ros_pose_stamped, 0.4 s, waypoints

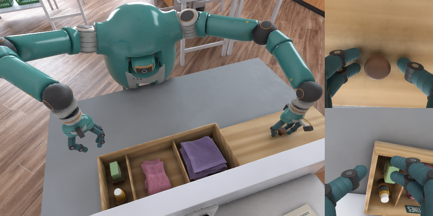R 519 -261 168, 5 5 -100, -29 96 4, 31, tips 0 -25 146, 12 24 147, -12 23 147. L 578 489 33, 0 -1 -100, 6 -100 1, 50, tips 0 34 145, 12 -33 146, -12 -33 147. Base. Camera 934 -76 767, -65 12 -75, 24 97 -5
right_pose: {position: {x: 0.5187, y: -0.2606, z: 0.1676}, orientation: {x: -0.145, y: 0.989, z: 0.022, w: 0.028}}
right_gripper: {position: 0.0312}
right_thumb: {thumb_x: 0.0000, thumb_y: -0.0247, thumb_z: 0.1456}
right_index: {index_x: 0.0115, index_y: 0.0240, index_z: 0.1471}
right_middle: {middle_x: -0.0115, middle_y: 0.0232, middle_z: 0.1465}
left_pose: {position: {x: 0.5782, y: 0.4894, z: 0.0331}, orientation: {x: 1.000, y: 0.029, z: 0.002, w: 0.004}}
left_gripper: {position: 0.0496}
left_thumb: {thumb_x: 0.0000, thumb_y: 0.0339, thumb_z: 0.1453}
left_index: {index_x: 0.0115, index_y: -0.0327, index_z: 0.1462}
left_middle: {middle_x: -0.0115, middle_y: -0.0329, middle_z: 0.1466}
base: {forward: 0.0000, left: 0.0000, turn_left: 0.000}

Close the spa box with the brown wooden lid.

right_pose: {position: {x: 0.4482, y: -0.3432, z: 0.1776}, orientation: {x: -0.313, y: 0.928, z: 0.129, w: 0.155}}
right_gripper: {position: 0.0316}
right_thumb: {thumb_x: 0.0000, thumb_y: -0.0253, thumb_z: 0.1455}
right_index: {index_x: 0.0115, index_y: 0.0241, index_z: 0.1470}
right_middle: {middle_x: -0.0115, middle_y: 0.0233, middle_z: 0.1465}
left_pose: {position: {x: 0.5782, y: 0.4893, z: 0.0332}, orientation: {x: 1.000, y: 0.029, z: 0.002, w: 0.004}}
left_thumb: {thumb_x: 0.0000, thumb_y: 0.0345, thumb_z: 0.1455}
left_index: {index_x: 0.0115, index_y: -0.0331, index_z: 0.1459}
left_middle: {middle_x: -0.0115, middle_y: -0.0324, middle_z: 0.1466}
